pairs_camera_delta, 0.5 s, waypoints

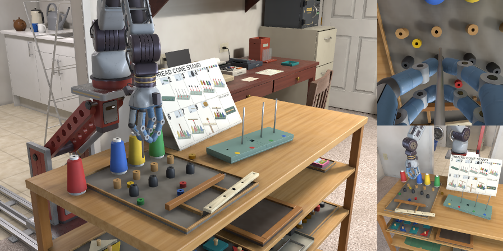R -120 31 1201, 0 95 31, 66 -23 71, 1, tips 18 -8 147, 18 9 146, -18 6 145, -18 -6 145. Base. Camera 564, 0 -95 -32

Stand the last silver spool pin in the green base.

position x=+162 y=-38 z=+105 rotation rx=-0.2 ry=+0.3 rz=-0.7 grip=-1 thumb thumb_x=+0 thumb_y=+7 thumb_z=-3 index index_x=+0 index_y=-11 index_z=-5 middle middle_x=+0 middle_y=-8 middle_z=-4 ring ring_x=+0 ring_y=+8 ring_z=-4 | base forward=+0 left=+0 turn_left=+0.0
